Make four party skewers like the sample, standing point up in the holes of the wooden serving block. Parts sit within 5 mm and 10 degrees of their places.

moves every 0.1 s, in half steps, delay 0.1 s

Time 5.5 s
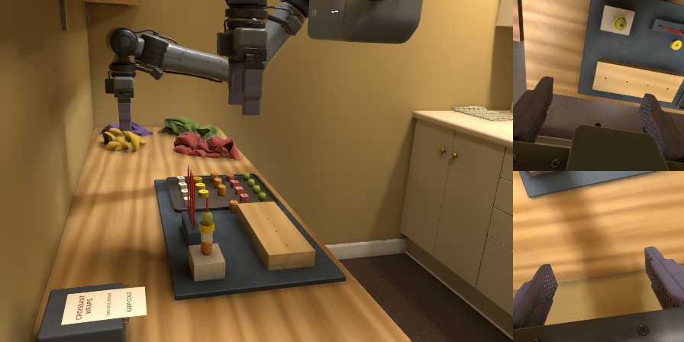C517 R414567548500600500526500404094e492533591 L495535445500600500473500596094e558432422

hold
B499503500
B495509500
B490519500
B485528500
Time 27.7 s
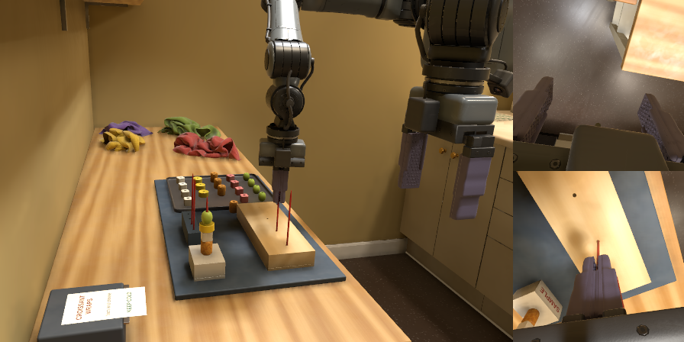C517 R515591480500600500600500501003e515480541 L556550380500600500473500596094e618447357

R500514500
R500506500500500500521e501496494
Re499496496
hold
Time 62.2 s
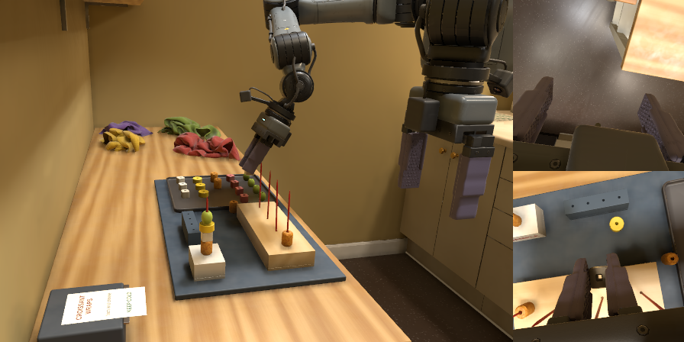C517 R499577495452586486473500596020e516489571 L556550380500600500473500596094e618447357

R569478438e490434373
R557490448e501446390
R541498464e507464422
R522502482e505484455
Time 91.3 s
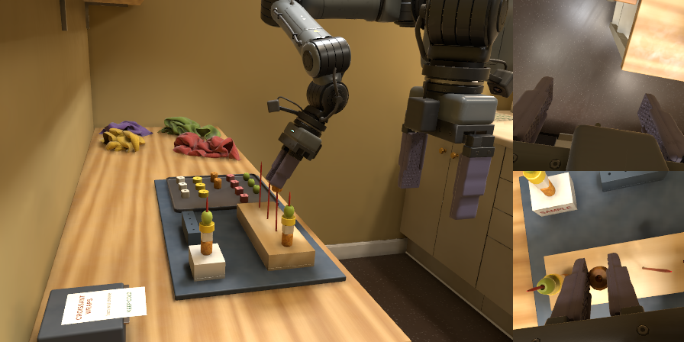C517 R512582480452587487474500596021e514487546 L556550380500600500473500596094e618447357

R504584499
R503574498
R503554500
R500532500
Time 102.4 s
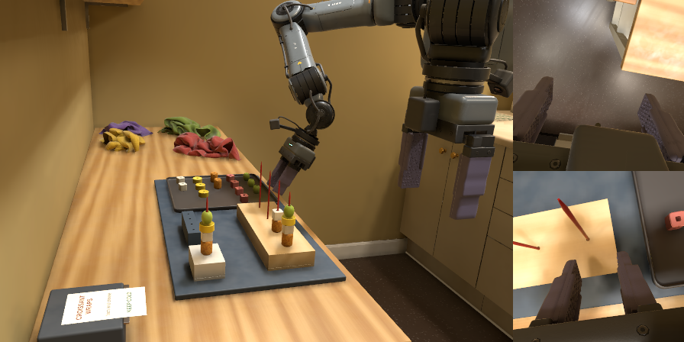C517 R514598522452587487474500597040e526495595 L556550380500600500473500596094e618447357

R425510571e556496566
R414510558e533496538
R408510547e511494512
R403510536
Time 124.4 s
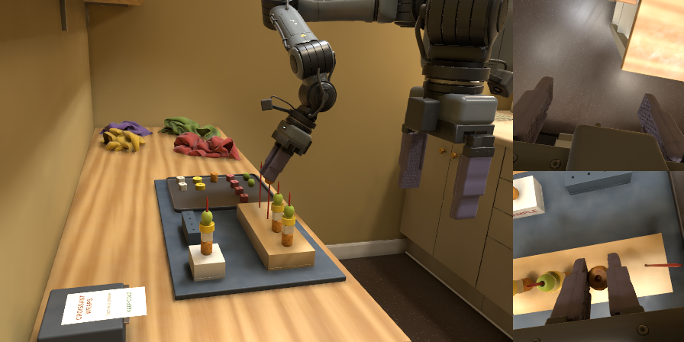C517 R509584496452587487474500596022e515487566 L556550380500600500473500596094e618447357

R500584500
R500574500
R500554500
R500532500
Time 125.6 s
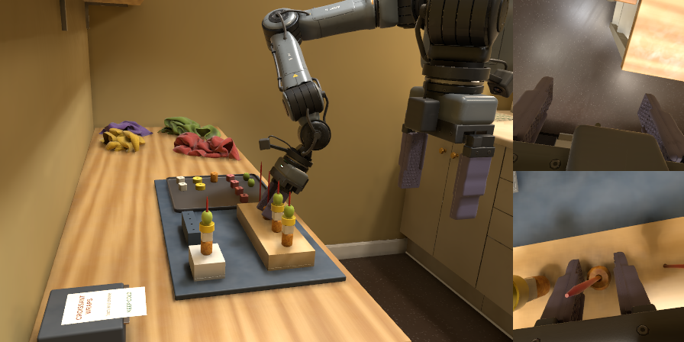C517 R508605496452587487474500596034e517502565 L556550380500600500473500596094e618447357

hold
hold
R525482507
R547466516
R550464523
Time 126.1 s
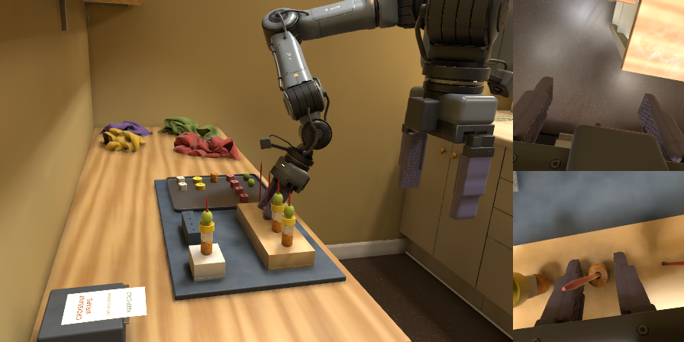C517 R511603497452587487474500596034e517501566 L556550380500600500473500596094e618447357

R537470533500498500500e500486522
R515486553500496500500e507476556
R493502573500494500500e522472594
R476512588500494500500e545484634
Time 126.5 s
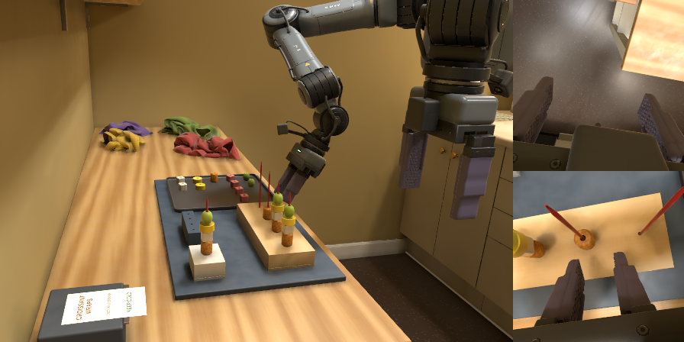C517 R518597505452586486472500596034e518498573 L556550380500600500473500596094e618447357

R462514592500492500500e572500649
R448512590500492500500e582502635
R432510581500492500500e569492598
R419508569500490500500e544480560
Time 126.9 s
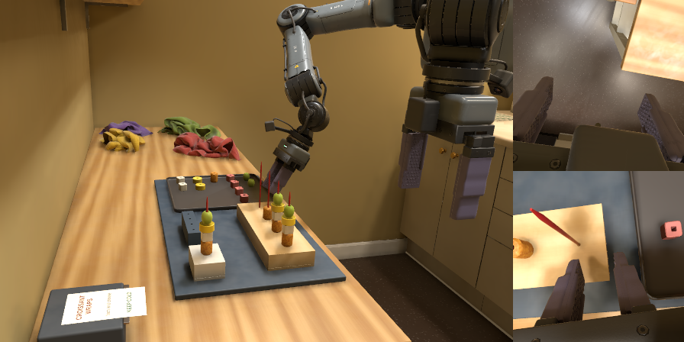C517 R510600524453587484467500594034e531497602 L556550380500600500473500596094e618447357

R412506559498490501500e526478533
R408506554498492501500
R407506552500494500500
R405504549500492500500
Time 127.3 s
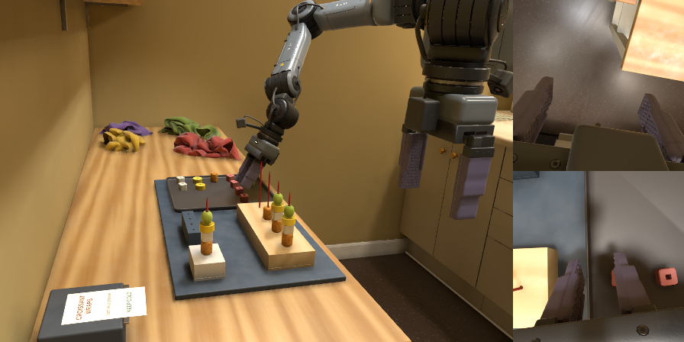C517 R491602538454586480461500592034e538493611 L556550380500600500473500596094e618447357

R407506548500492500500
R407506548500494500500
R407504548500492500500
R409504548500492500500
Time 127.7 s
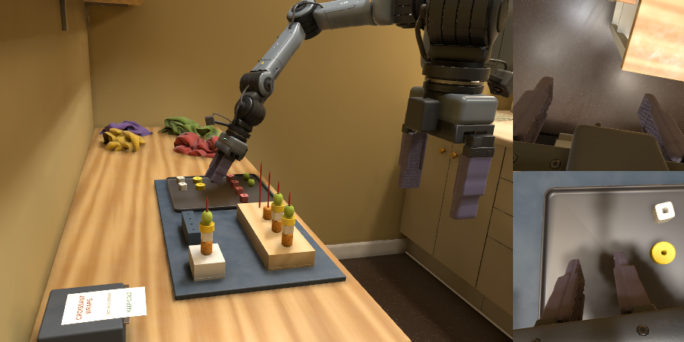C517 R470603549455587478456500590034e537492610 L556550380500600500473500596094e618447357

R416506547500494500500
R430504536500496500500
R451502527500496500500
R476502514
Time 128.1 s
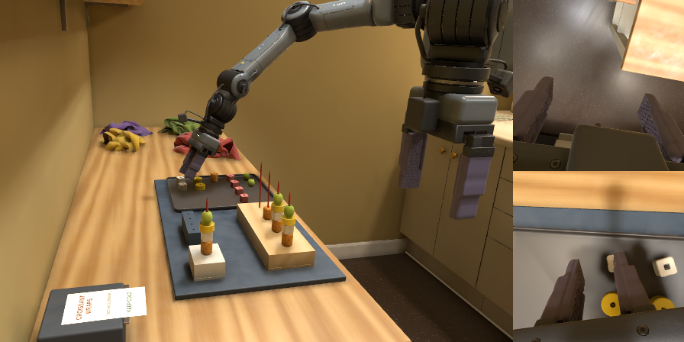C517 R452604559457587475451501587034e532494604 L556550380500600500473500596094e618447357

hold
R499500498
hold
R500504500
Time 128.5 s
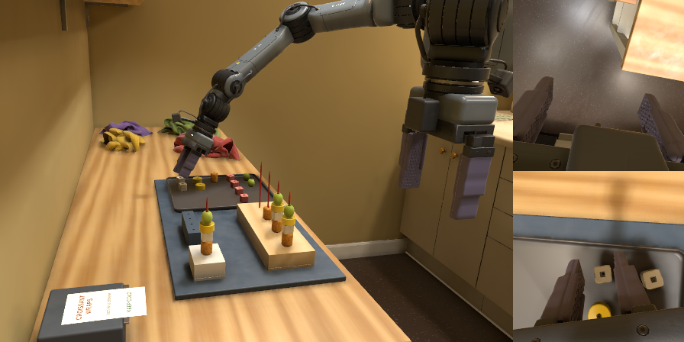C517 R448604561457587475450501587034e531495602 L556550380500600500473500596094e618447357

R500524500501502502500e490508485
R500542500501502502497e487520478
R500542500e492526481
R501534502
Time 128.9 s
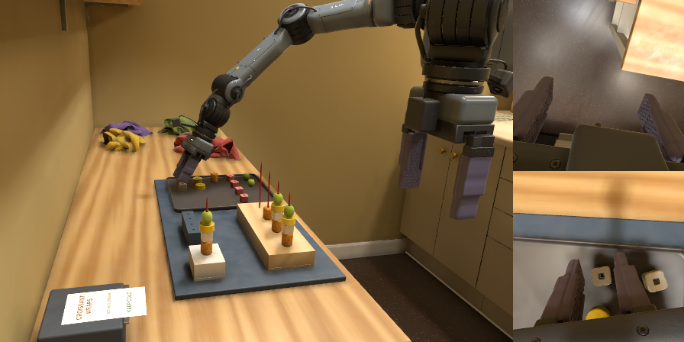C517 R448609560456586475451500587034e530497600 L556550380500600500473500596094e618447357

R500518500500502500497
hold
R500500500500500500497
hold
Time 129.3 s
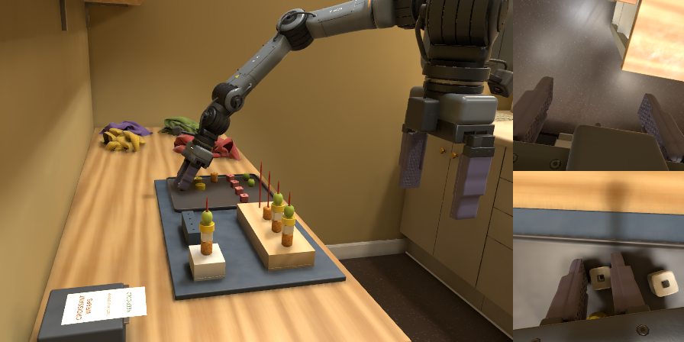C517 R448614560456587476452500588027e529500598 L556550380500600500473500596094e618447357

R501500502500500500497
hold
R500500500501500502497
hold
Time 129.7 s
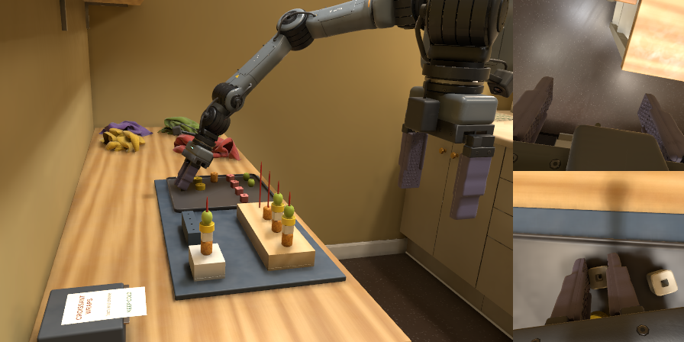C517 R448614561456587476452500587021e529500598 L556550380500600500473500596094e618447357

hold
R507474495
R515450487
R532442473500504500500
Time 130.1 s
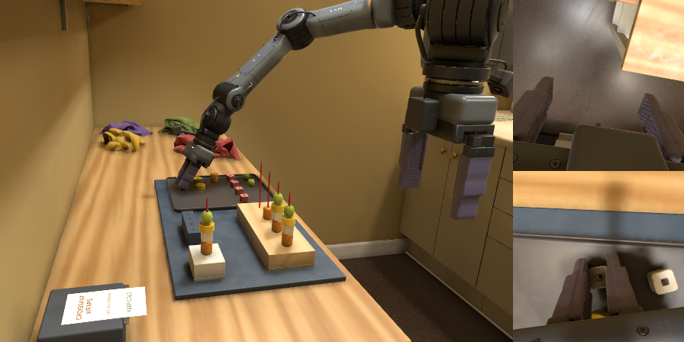C517 R449612560456586476451499587020e530499599 L556550380500600500473500596094e618447357

R551448457499508498500
R561450448499508498500
R566450444502508499500
R568450443502508499500
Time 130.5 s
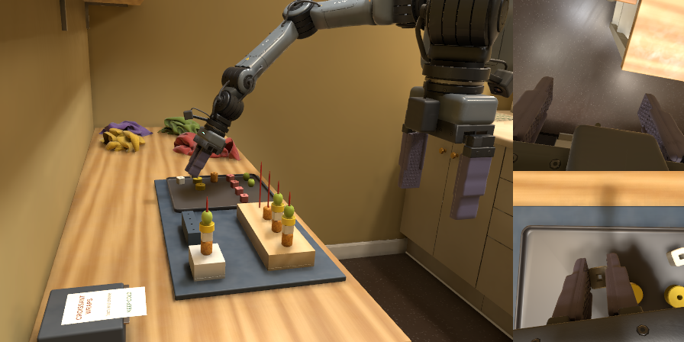C517 R459599552455586478456500590020e534491607 L556550380500600500473500596094e618447357

R565450443499508498500
R566450444499508498500e502478506
R568452443500508500500e494478495
R566452441500508500500
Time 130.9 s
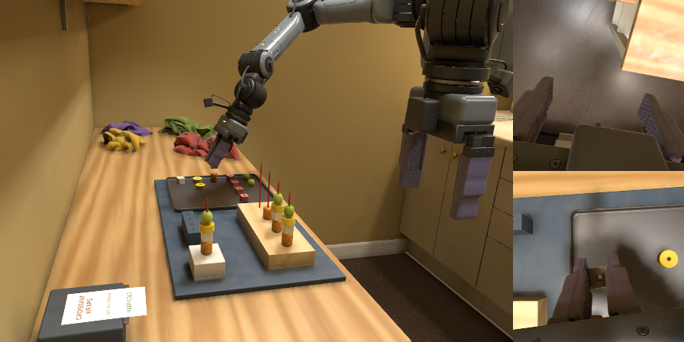C517 R474588539454587481461500592020e536487610 L556550380500600500473500596094e618447357

R568452443499508498500
R568452443499508498500
R568456443500508500500
R568466440502508499500
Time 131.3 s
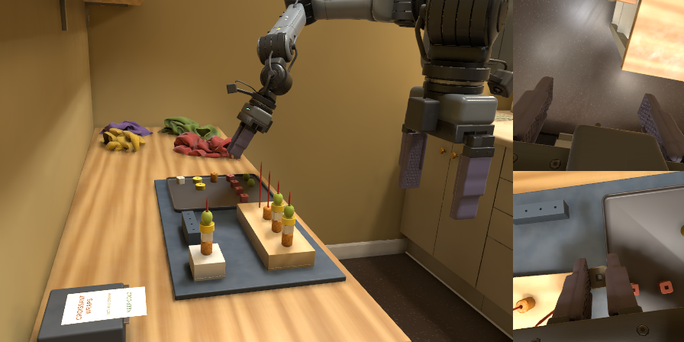C517 R490577527453586483467500594020e533483606 L556550380500600500473500596094e618447357

R566478441500508497500e449484423
R555490452499506498500e456488430
R540500467500504500500
R522502482
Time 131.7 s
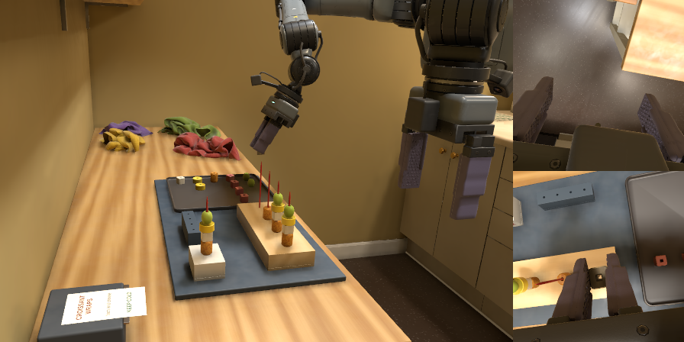C517 R504571515452587485472501596020e524480592 L556550380500600500473500596094e618448357

hold
hold
hold
R502502472502502499500
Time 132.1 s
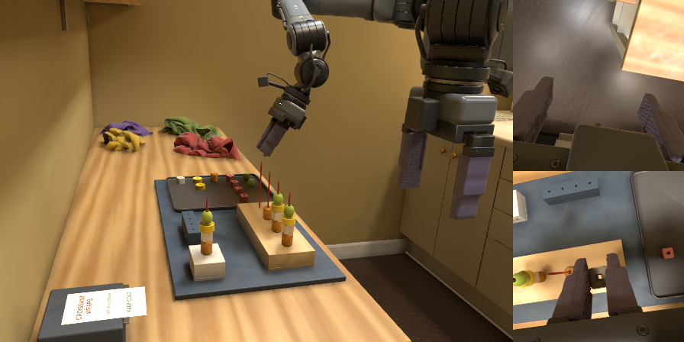C517 R506571513452587486473500596020e521480588 L556550380500600500473500596094e619448357

R506502442
R507504427
R506506432
R506510452
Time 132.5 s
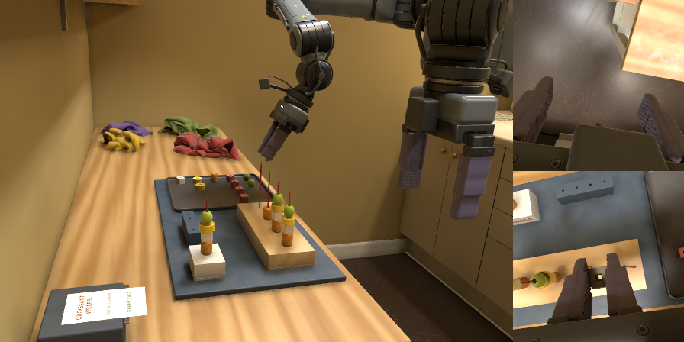C517 R507572502452587487474500597020e517481574 L556550380500600500473500596094e618448357

R503514473
R500520490
R499528498
R501544502e503524498
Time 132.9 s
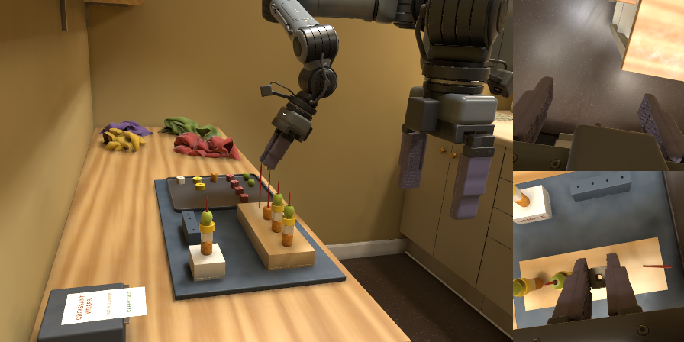C517 R508575495452587487474500597020e515483565 L556550380500600500473500596094e618448358

R500560503e503532498
R500576503e503542500
R503580505
R502562503
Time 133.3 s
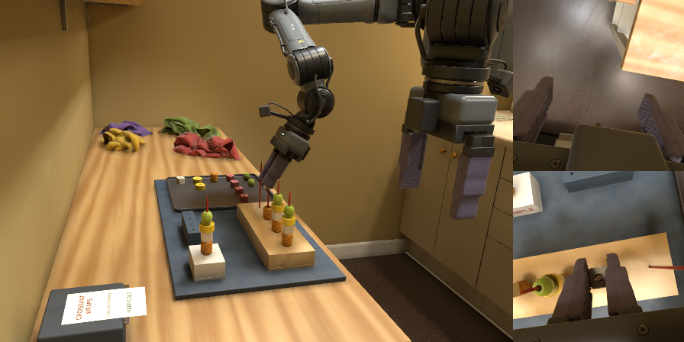C517 R508588495452587488474500597020e515491565 L556550380500600500473500596094e618447357

R500538503
R500518503
R501504502500500500512
R500500500
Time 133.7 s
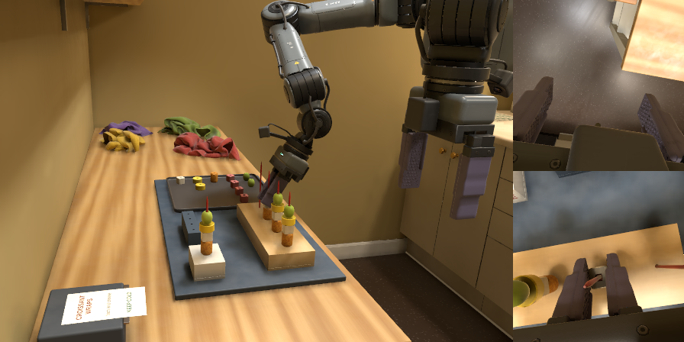C517 R508598496452587487474500597020e516497565 L556550380500600500473500596094e618447357

hold
hold
hold
hold
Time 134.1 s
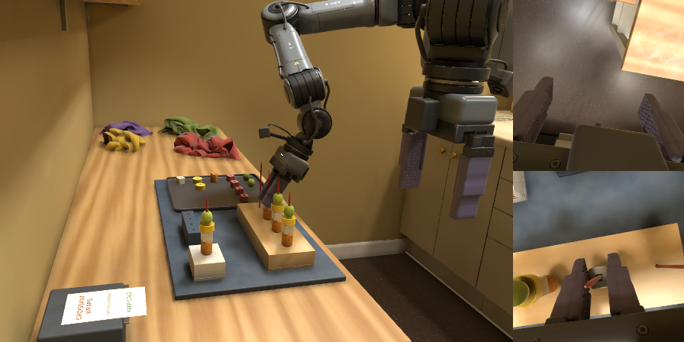C517 R508598496452587487474500597029e516497565 L556550380500600500473500596094e618447357

hold
hold
R527490508
R553482517
R553486531
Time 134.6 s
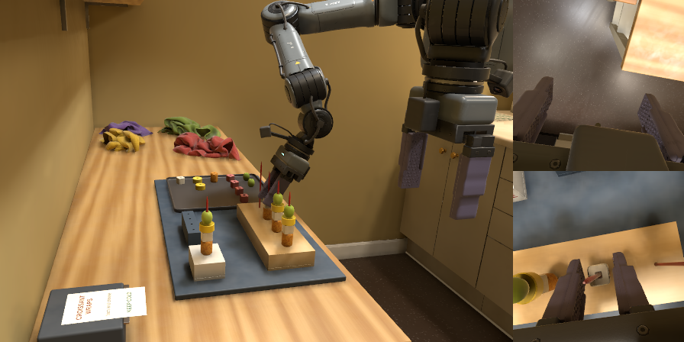C517 R511597497452587487474500597032e516497565 L556550380500600500473500596094e618447357

R534494545500500500508
R508502568e513486571
R485508586
R473512597e552490642
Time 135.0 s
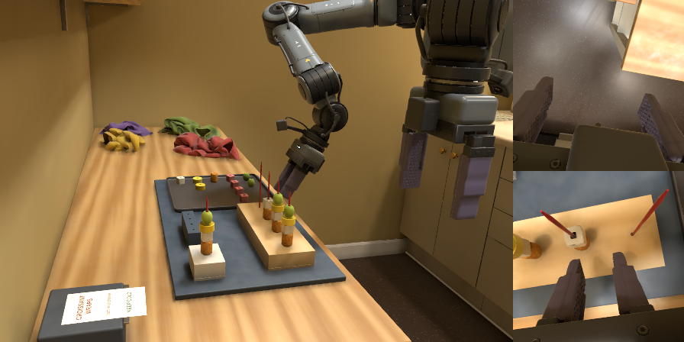C517 R518596507452587487474500597032e518496574 L556550380500600500473500596094e618447357

R467514599e580508656
R455514597e589508638
R440514593498500501500
R428512582
